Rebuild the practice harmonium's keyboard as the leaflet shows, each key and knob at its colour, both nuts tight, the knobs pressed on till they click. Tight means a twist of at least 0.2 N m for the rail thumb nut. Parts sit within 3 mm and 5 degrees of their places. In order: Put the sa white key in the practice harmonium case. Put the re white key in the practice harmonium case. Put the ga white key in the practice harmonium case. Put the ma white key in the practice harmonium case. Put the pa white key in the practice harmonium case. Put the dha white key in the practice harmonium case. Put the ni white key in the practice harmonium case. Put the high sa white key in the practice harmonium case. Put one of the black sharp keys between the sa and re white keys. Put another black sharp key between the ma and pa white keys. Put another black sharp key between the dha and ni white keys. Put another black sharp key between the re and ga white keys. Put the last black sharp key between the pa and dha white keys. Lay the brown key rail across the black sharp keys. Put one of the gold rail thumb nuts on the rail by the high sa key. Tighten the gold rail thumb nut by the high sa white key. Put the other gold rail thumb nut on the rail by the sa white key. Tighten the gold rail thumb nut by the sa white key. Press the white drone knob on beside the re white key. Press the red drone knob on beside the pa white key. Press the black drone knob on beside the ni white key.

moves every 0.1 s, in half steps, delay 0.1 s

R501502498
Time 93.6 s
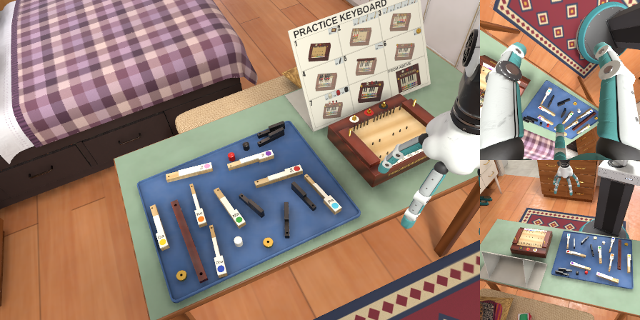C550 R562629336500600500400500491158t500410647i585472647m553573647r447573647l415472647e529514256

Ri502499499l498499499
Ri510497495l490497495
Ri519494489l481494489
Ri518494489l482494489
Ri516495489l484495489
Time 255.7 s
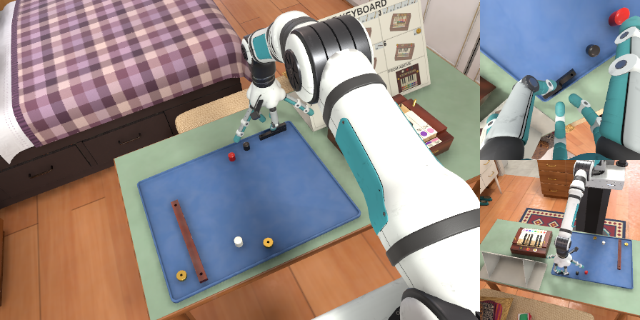C550 R495690442504600501467500595027t500480647i612463630m513518647r487518647l387463629e517579355

R509508504501490496500t500502499m499499499r500500499
R507510503501492496500t500506497i499501501m496495498r502498498l502501502
R506516502t500501500i501500499m499499500r501499500l499500500
R502520501501498498500t500503499i500501500m498498499r501498500l501500501
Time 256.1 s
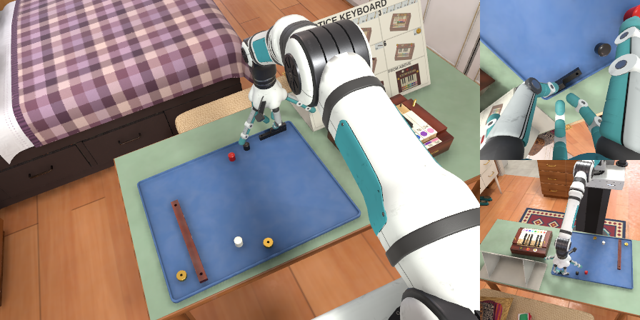C550 R497692443507600503462500593019t500484645i612464630m510514646r489515645l388464630e517581356

R503524499t500506497i496501503m497495497r503495498l504501504
R501524498t500498501i501500499m500500501r500499501l499500500
R501520498m501501501l499500499
R501516498
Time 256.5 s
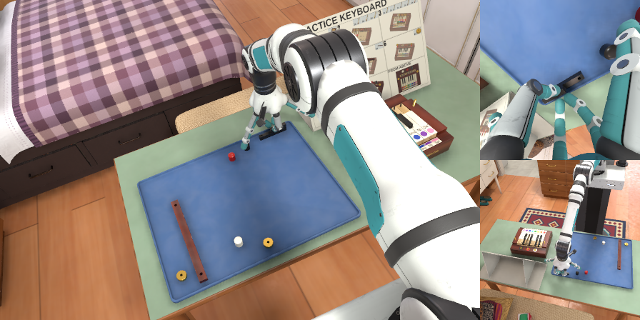C550 R497697443508600503462500592017t500484646i612464630m510513646r490514646l388464630e517585356

R501512498t500498501i501499499
R500508500l497499497
hold
Rl497499497
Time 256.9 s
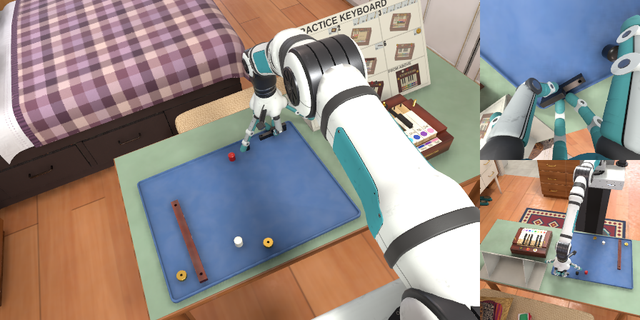C550 R497699443508600503462500592020t500482647i613463629m511514646r489514647l389464631e517586357

Rl497499497
hold
Rt500502500m499499500r501498500l499500499
Rt500505500m497497500r503496500l499500499
Rt500505500
Rt500505500m497496500r504495500
Rt500505500m497496500r504495500
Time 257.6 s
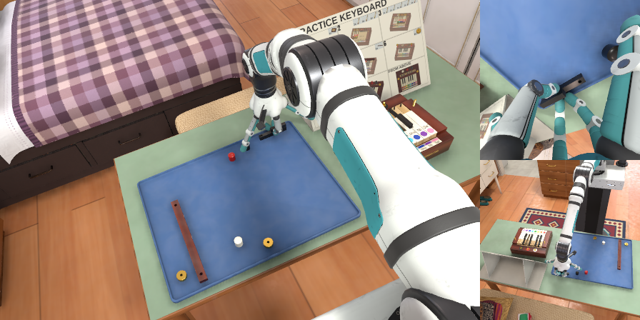C550 R497699443508600503462500592013t500486647i613463629m508512646r491512647l389464631e517586357

Rt500500499m497496500r501499499
Rt500503498m500499499r502497498
Rt500506496i497501503m498497497r503495496l500500499
R503498499i494502505l502501502
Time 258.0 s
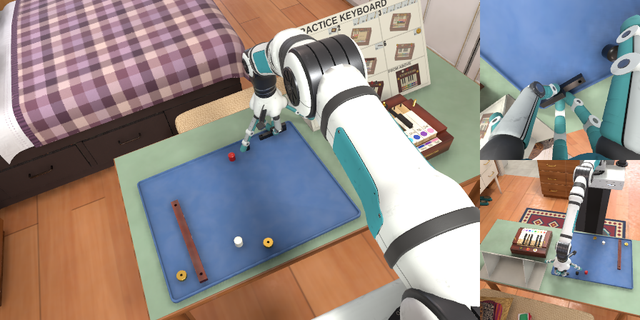C550 R497699443508600503462500592010t500486647i613463629m507510647r493510647l389464631e517586357

R503482499i494502505l504501503
R503462497i494502505l504501503
R517446496502508501500i494502505
R538440491500520500500i494502505l505502504
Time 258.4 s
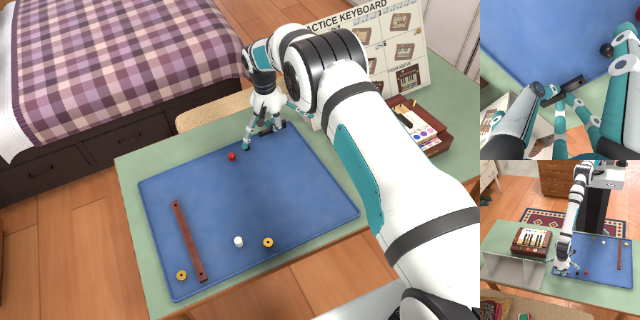C550 R497693443508600503462500593009t500487647i606465635m507510646r493510647l394465635e518579356

R568446486500536500500i494502504l506502504
R593460483500550500500
R607468480498556499500
R609472478499558497500i498501501l503501502
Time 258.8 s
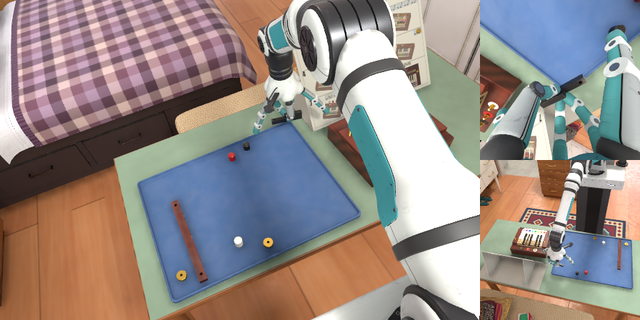C550 R514682440508600501492499600009t500487647i599467639m507510646r493510647l400467639e527566354

R609476478499558497500
R611478479498558499500
R611480479498560499500
R611482479499560497500
